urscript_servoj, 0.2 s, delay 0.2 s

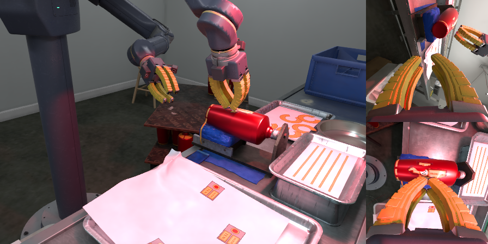R joints 103 -9 133 72 -75 -73 79, 748 -332 172, 24 27 -93, 86 -51 7, 0. L joints 56 12 -92 107 18 -63 2, 546 -198 132, 61 -65 -45, 41 -22 88, 21. Camera 702 -1077 449, -11 90 -42, 99 14 4
servoj([1.7909, -0.1607, 2.3281, 1.2556, -1.3014, -1.2726, 1.3744]) # right
rq_move(255) # right
servoj([0.9820, 0.2180, -1.5996, 1.8754, 0.3139, -1.1072, 0.0396]) # left
rq_move(206) # left

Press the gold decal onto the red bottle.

servoj([1.7517, -0.1002, 2.3429, 1.2726, -1.0671, -1.3982, 1.2672]) # right
servoj([0.9815, 0.2181, -1.5994, 1.8763, 0.3136, -1.1087, 0.0401]) # left
rq_move(209) # left
